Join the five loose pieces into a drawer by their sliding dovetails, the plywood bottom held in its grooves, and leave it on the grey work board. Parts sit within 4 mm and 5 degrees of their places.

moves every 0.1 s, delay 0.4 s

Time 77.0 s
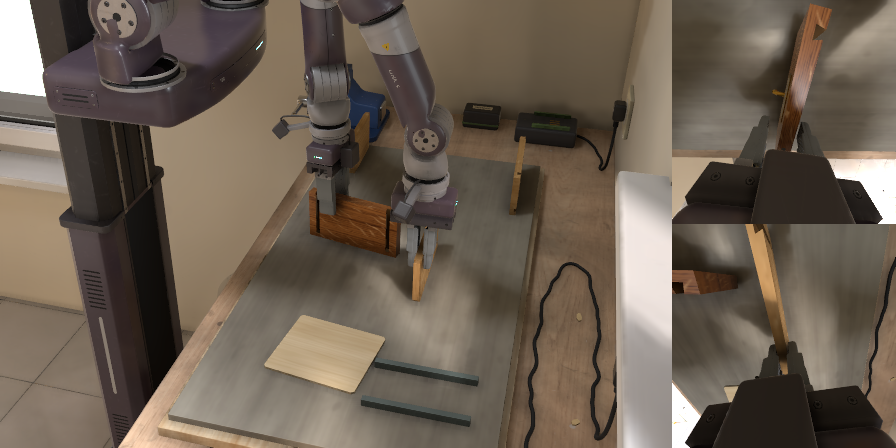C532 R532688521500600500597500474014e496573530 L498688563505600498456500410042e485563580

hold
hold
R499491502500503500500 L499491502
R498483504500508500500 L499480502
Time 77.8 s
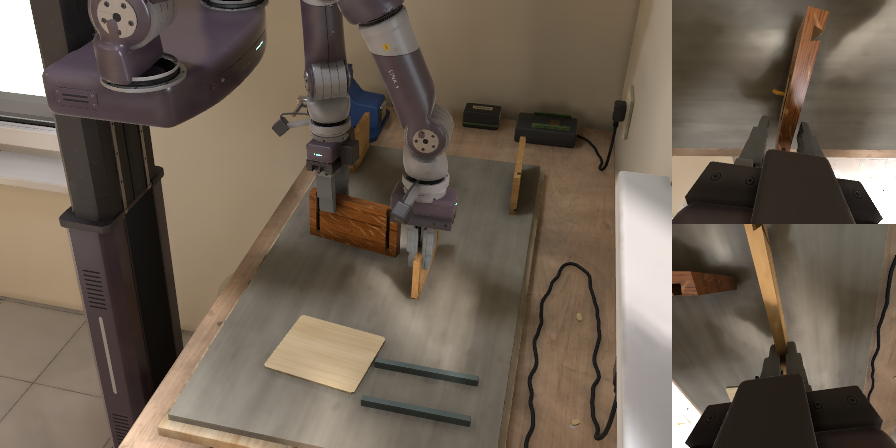C532 R532686521500600500595500468011e496570531 L498684563505600498456500410042e485559581

R494486512500545500500 L544490526501518499500
R495487512500545500500 L548501528502520498500
R494488511501545500500 L548506529502520498500
R493488511501545500500 L547506529502521498500
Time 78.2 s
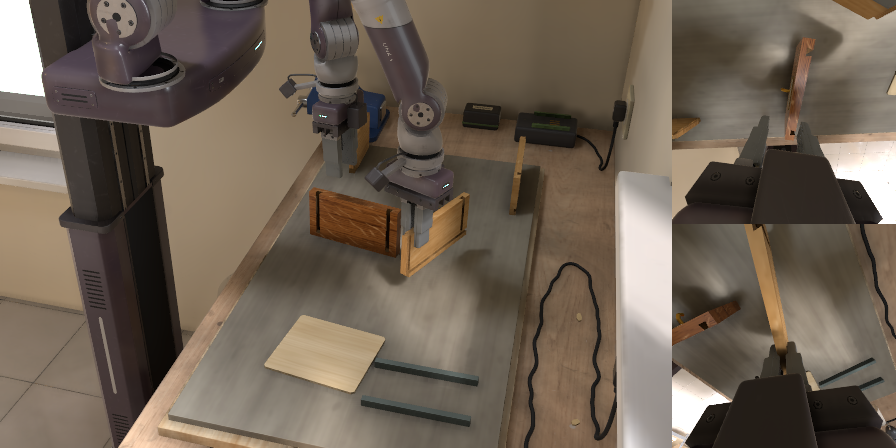C532 R529678525500600499565499424011e493562534 L505669568505600497445500416042e487546590

R492487512500544500500 L546506529502521497500
R492487512500544500500 L548506529501520497500
R493487512500545500500 L548507529501520497500
R494487511500545500500 L548507529502521497500
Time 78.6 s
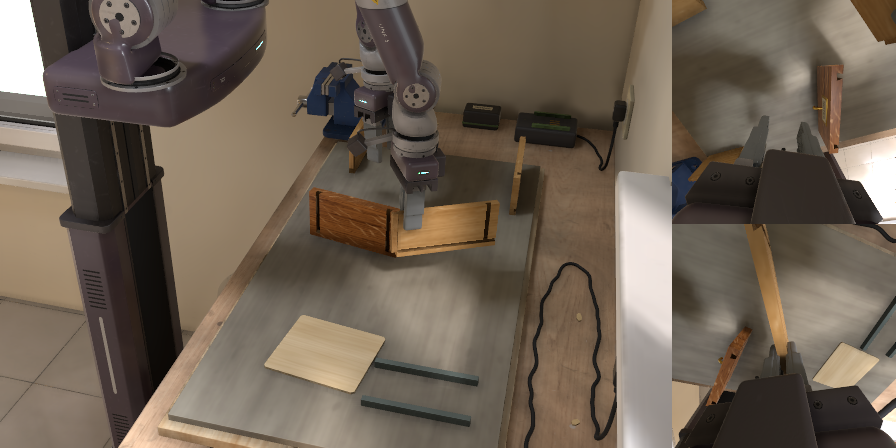C532 R527673529500600499505499400011e491557537 L525670579506600497424503435042e499549599

R493488511500545500500 L548507529503521497500
R493488511500545499500 L548506528503520497500
R493487511500545499500 L548506528502520497500
R492487511500545500500 L548506529502521497500
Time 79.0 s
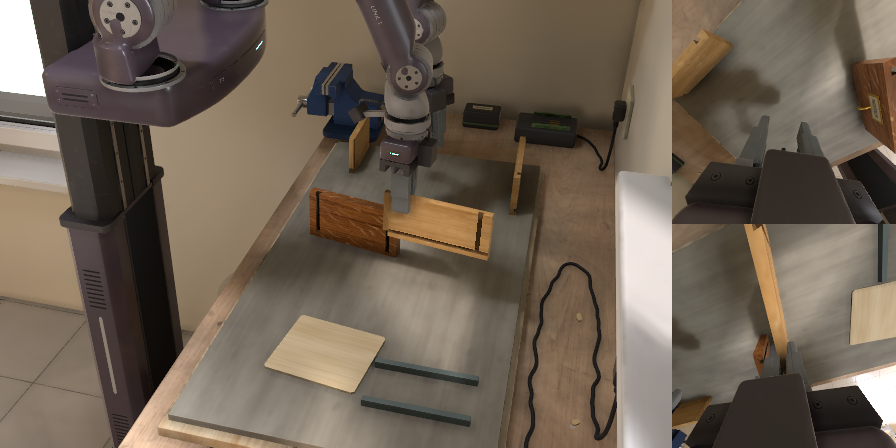C532 R524668534499600499444499417011e489552540 L545673591509600497408507460042e510554608

R492488511500545500500 L548507529502521497500
R493490511499545500500 L548507529503520497500
R494494511499544500500 L546507528503519497500
R494499510500540499500 L543506526503518497500
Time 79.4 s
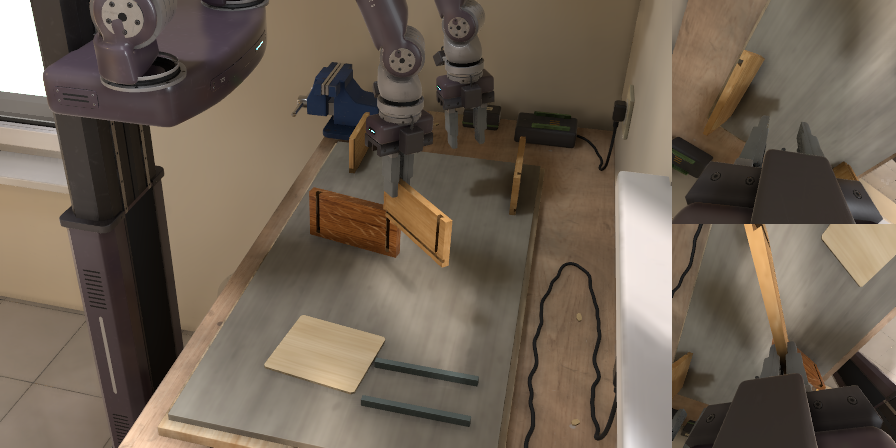C532 R522663538500600500405500469011e485547543 L565676602511599497401510489042e519562617

R494507507500528499500 L532504519502514498500
R496512503500515500500 L520502512501509498500
R497509500500506500500 L509501506
L503500502501502499500
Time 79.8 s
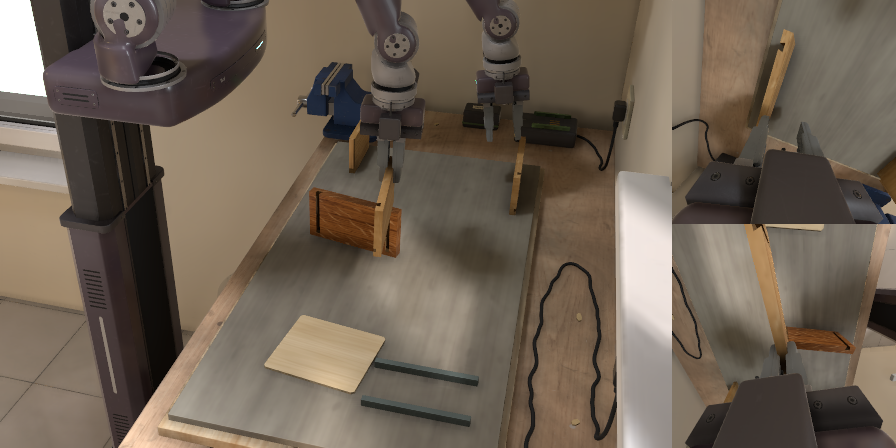C532 R519661543500600499405500530011e483545546 L585679614513599497402513517042e526575625

hold
hold
hold
hold
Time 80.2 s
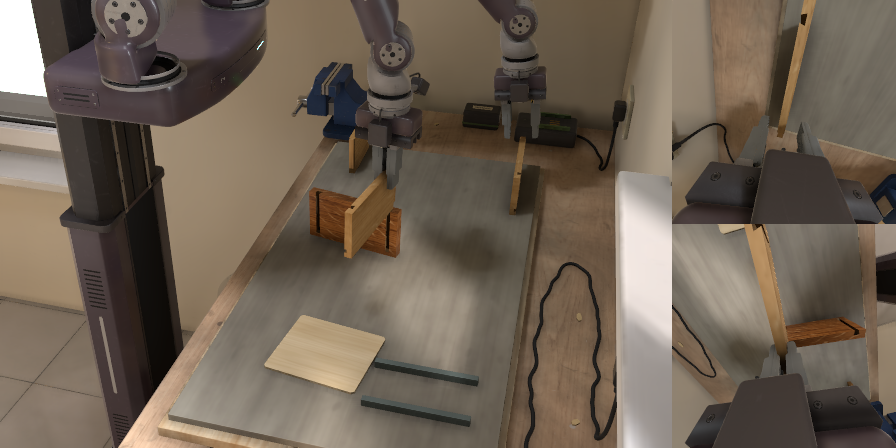C532 R519665544500600500410500543011e485547546 L590680617514599497404514525042e528580627

R500499499
R499499498
hold
hold
R499499500
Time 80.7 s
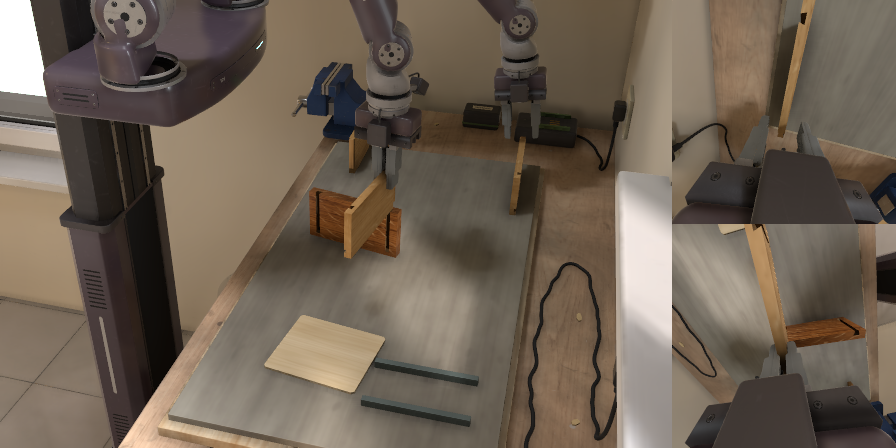C532 R519664544500600500410500543011e485547546 L590680617514599497404514526042e528580627

hold
hold
hold
hold
hold
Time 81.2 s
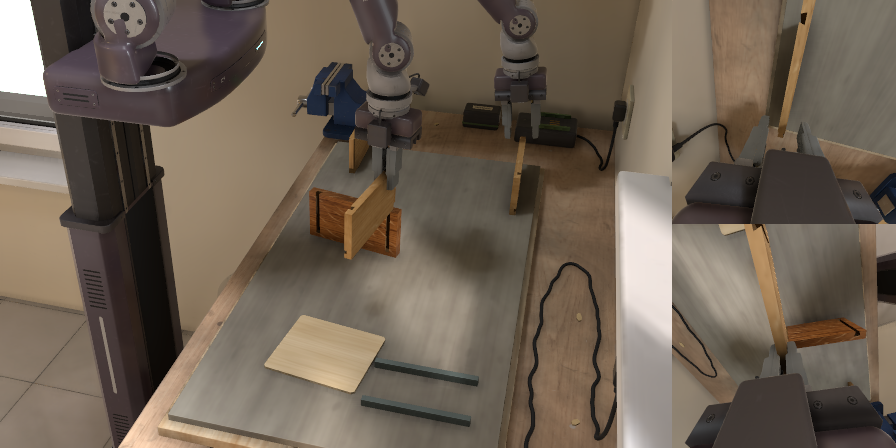C532 R519665543500600500410500543011e485547546 L590680617514599497404514526042e528580627

R496501499500501500500
R494504498500502500500
R495508498500502500500
R498509500
R499508502
R499507502
R499506501
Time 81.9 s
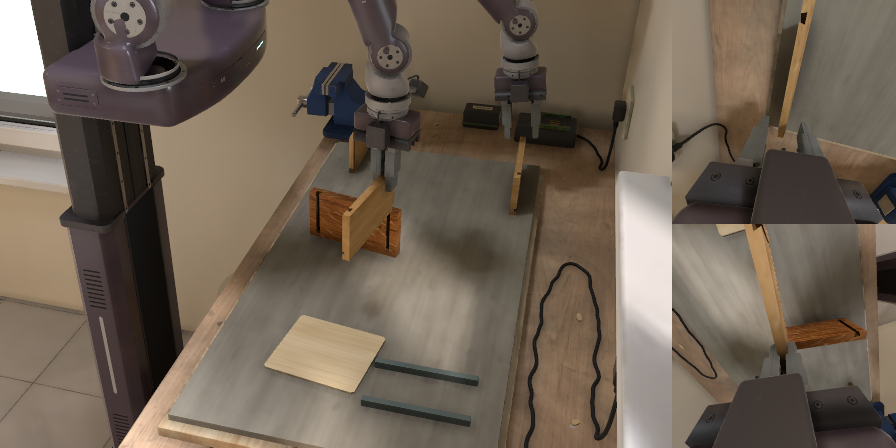C532 R518666543500600500411500545011e485548545 L590680617514599497404514526042e528580627

R499506501
R499506500
hold
hold
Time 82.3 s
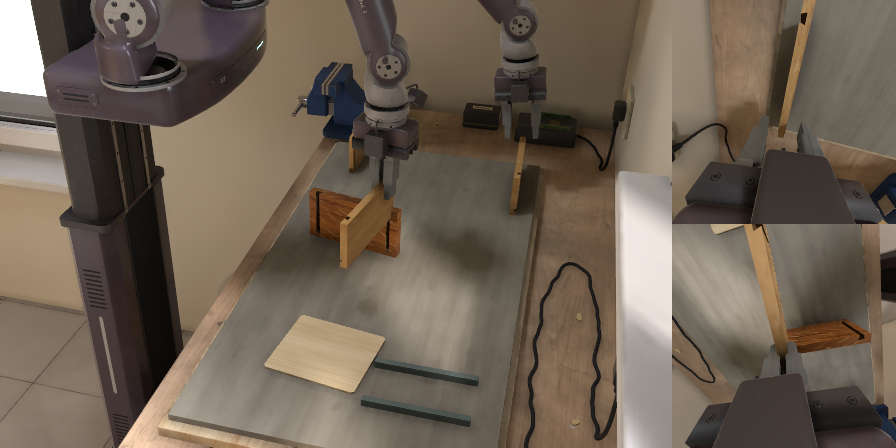C532 R518669544500600500411500545011e487551546 L590680617514599497404514526042e528580627

hold
R498502500 L501508501
R498501500 L503518502500500499500
R498505500 L503523501
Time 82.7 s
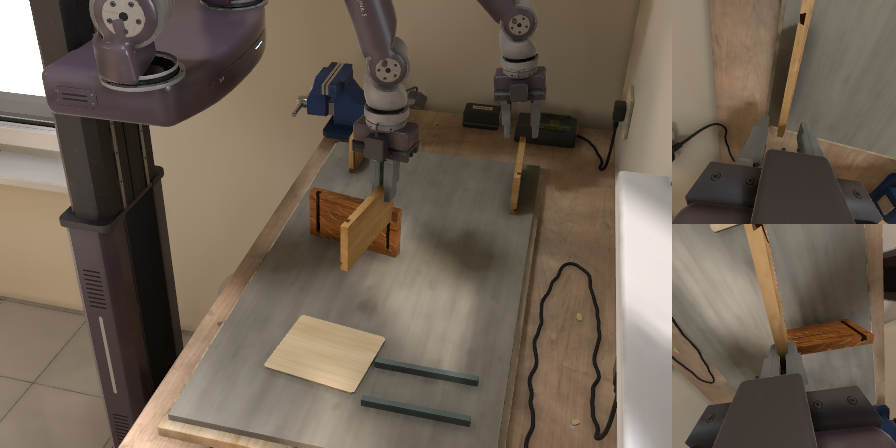C532 R518670544500600500411500545011e487551545 L590679617514599497404514526042e528580627

R498511500 L503521500500500499472
R498518499 L501516500
R498522499 L501511500
R498524500 L501506500
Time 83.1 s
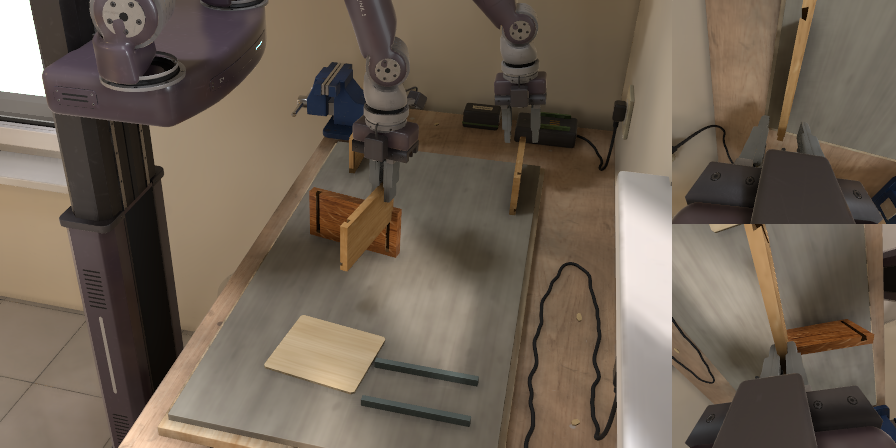C532 R518670544500600500411500545011e487551546 L591685617514599497404514526042e528586627

R498524500 L500503500500500500492
R498524500 L500502500500500500485
R498524500 L499502500
R498522500 L499502500
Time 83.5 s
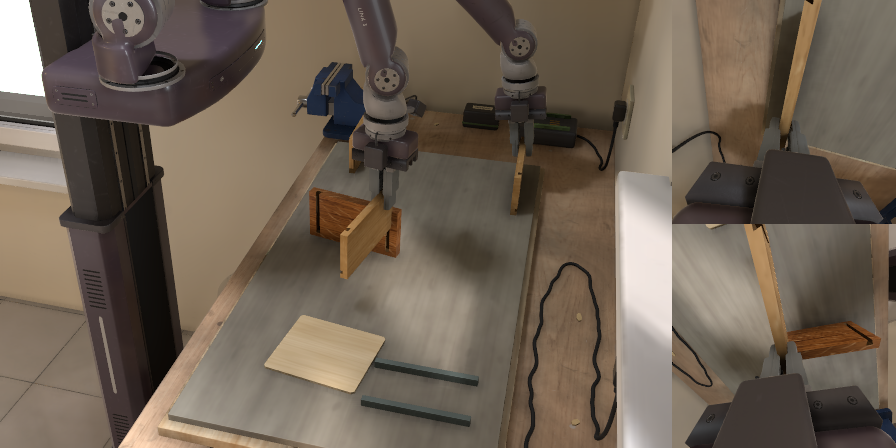C532 R518676543501600501411500545011e490557545 L592690617515599497405515526016e529592627

R498519500
R497515500
R498513500
R498512500
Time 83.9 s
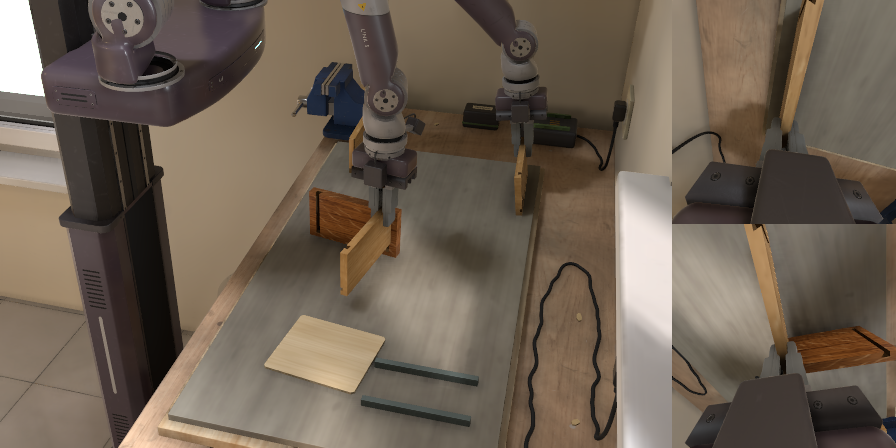C532 R518684543501600501411500545011e493563545 L592690617515599497405515526011e529592627

R498512500
hold
hold
hold
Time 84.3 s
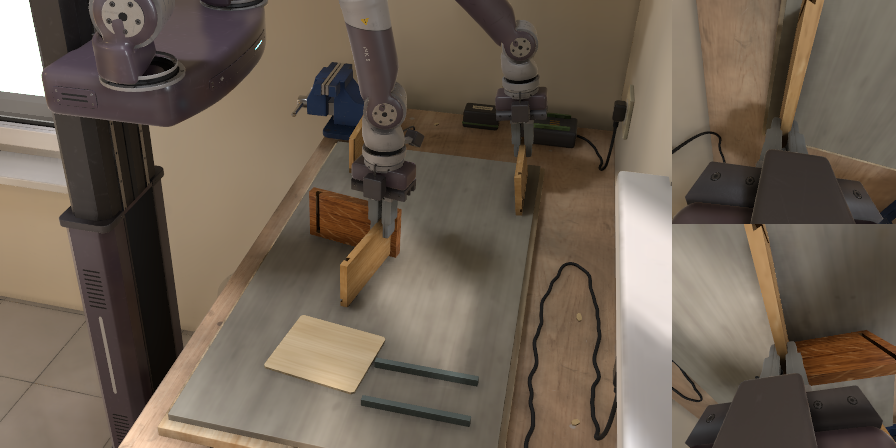C532 R518689543501600501411500545011e494567545 L592690617515599497405515526011e529592627

R497506500500500500510
R498503500500500500523
R498502500
R499497500 L498501500
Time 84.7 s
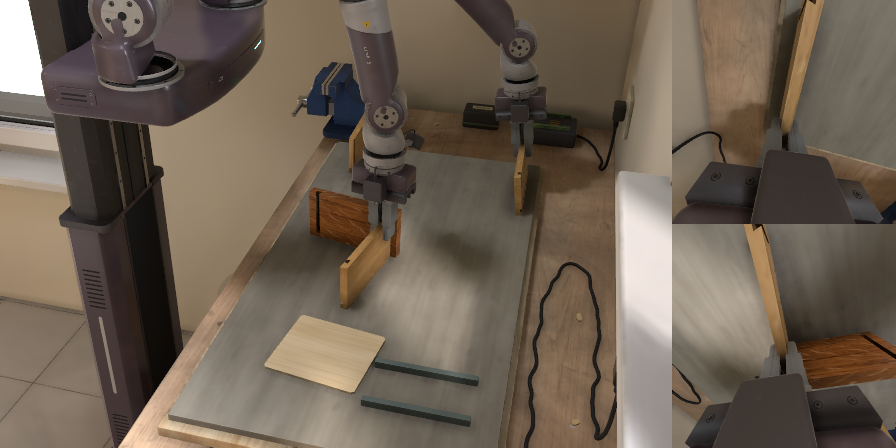C532 R518689543500600500411500545011e494567545 L592690617515599497405515526011e529592627

R498492501 L498495500
R499485500 L498486500
R500473500 L499468500
R498466500 L498455500
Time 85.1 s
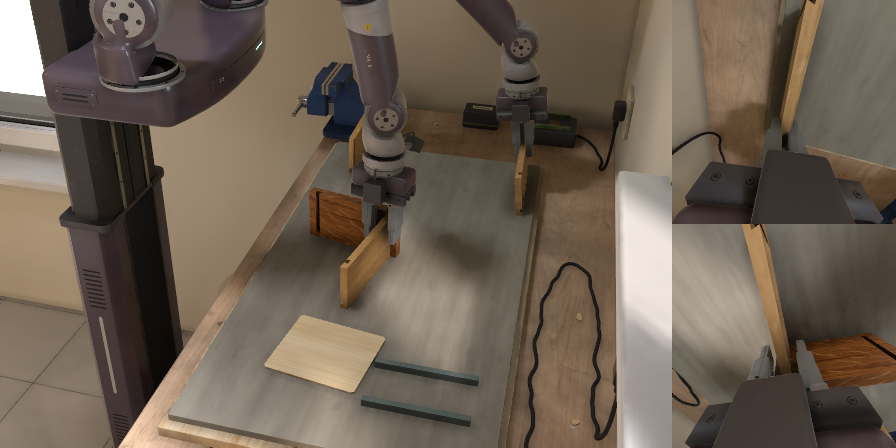C532 R518690543500600500411500545034e494568545 L592690617514599497405514526011e529591627

R498470500 L497448500
R499480500 L497450500
R500490499 L498462500
L499476500
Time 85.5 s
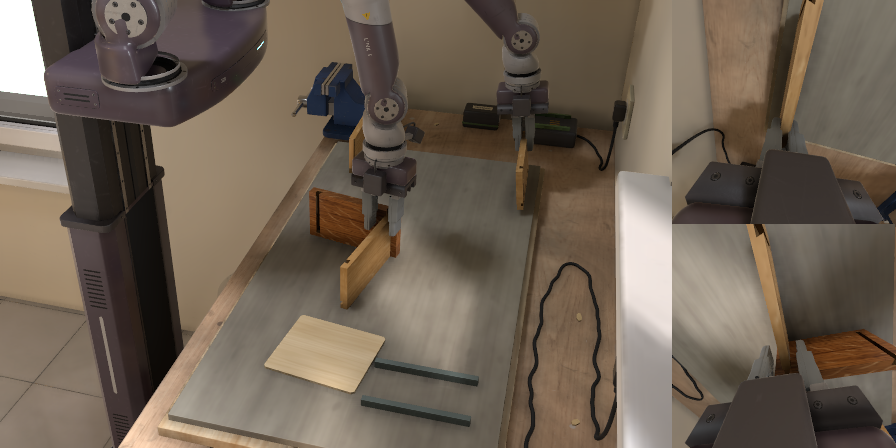C532 R518682543501600500411501545034e491559545 L593682617515599497405515526011e528581627

L499488500
hold
R498499500
hold
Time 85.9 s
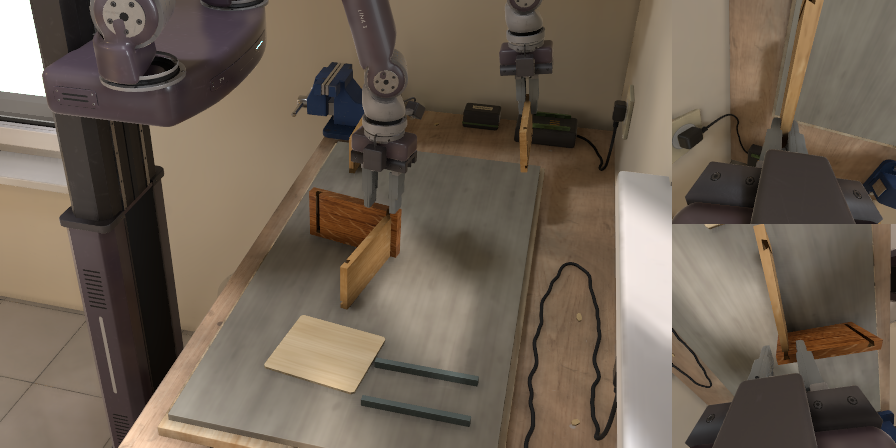C532 R518675543501600500411501545034e489555545 L592665617515599497405515526011e525569628

hold
hold
R499500500
L498499499
